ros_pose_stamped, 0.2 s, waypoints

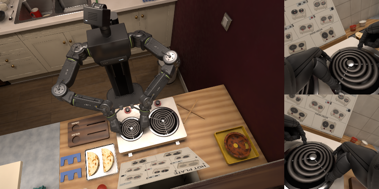R 605 -40 949, 8 37 -93, 98 -19 1, 40, tips 1 2 104, 10 71 107, 5 38 53, -8 36 46, -19 35 42. L 617 64 950, 1 -36 -93, -100 0 -1, 50, tips 5 8 103, 10 -70 107, 5 -37 53, -8 -36 47, -18 -35 43. Base. Camera 999 54 2030, -50 7 -87, 24 97 -6
right_pose: {position: {x: 0.6047, y: -0.0402, z: 0.9489}, orientation: {x: -0.756, y: -0.625, z: -0.151, w: 0.120}}
right_gripper: {position: 0.0399}
right_thumb: {thumb_x: 0.0010, thumb_y: 0.0018, thumb_z: 0.1036}
right_index: {index_x: 0.0102, index_y: 0.0710, index_z: 0.1071}
right_middle: {middle_x: 0.0051, middle_y: 0.0376, middle_z: 0.0532}
right_ring: {ring_x: -0.0084, ring_y: 0.0363, ring_z: 0.0465}
right_little: {little_x: -0.0186, little_y: 0.0349, little_z: 0.0424}
left_pose: {position: {x: 0.6175, y: 0.0640, z: 0.9504}, orientation: {x: 0.695, y: -0.696, z: 0.131, w: 0.125}}
left_gripper: {position: 0.0497}
left_thumb: {thumb_x: 0.0048, thumb_y: 0.0084, thumb_z: 0.1029}
left_index: {index_x: 0.0104, index_y: -0.0703, index_z: 0.1065}
left_middle: {middle_x: 0.0050, middle_y: -0.0374, middle_z: 0.0527}
left_ring: {ring_x: -0.0081, ring_y: -0.0362, ring_z: 0.0472}
left_little: {little_x: -0.0185, little_y: -0.0351, little_z: 0.0429}
base: {forward: 0.0000, left: 0.0000, turn_left: 0.000}

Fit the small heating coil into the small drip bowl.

right_pose: {position: {x: 0.6054, y: -0.0349, z: 0.9481}, orientation: {x: -0.745, y: -0.638, z: -0.152, w: 0.126}}
right_gripper: {position: 0.0259}
right_thumb: {thumb_x: 0.0040, thumb_y: 0.0078, thumb_z: 0.1046}
right_index: {index_x: 0.0112, index_y: 0.0680, index_z: 0.1071}
right_ring: {ring_x: -0.0085, ring_y: 0.0356, ring_z: 0.0469}
right_little: {little_x: -0.0184, little_y: 0.0349, little_z: 0.0424}
left_pose: {position: {x: 0.6157, y: 0.0605, z: 0.9486}, orientation: {x: 0.700, y: -0.690, z: 0.137, w: 0.126}}
left_gripper: {position: 0.0345}
left_thumb: {thumb_x: 0.0128, thumb_y: -0.0116, thumb_z: 0.1069}
left_index: {index_x: 0.0134, index_y: -0.0643, index_z: 0.1075}
left_middle: {middle_x: 0.0050, middle_y: -0.0374, middle_z: 0.0547}
left_ring: {ring_x: -0.0081, ring_y: -0.0352, ring_z: 0.0482}
left_little: {little_x: -0.0185, little_y: -0.0351, little_z: 0.0439}
base: {forward: 0.0001, left: -0.0001, turn_left: 0.000}
